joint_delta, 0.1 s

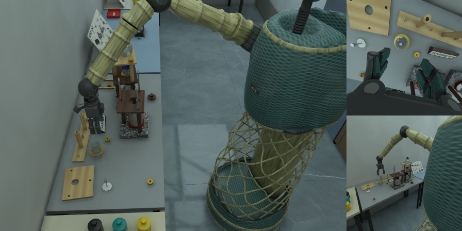R joints 120 14 13 78 -26 -46 34, 887 -269 942, -1 0 -100, -36 -93 0, 76. Torso joints 716. Base. Camera 993 786 1972, -32 -65 -69, -91 42 2

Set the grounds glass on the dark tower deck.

R440497522446479505422500 B500500500
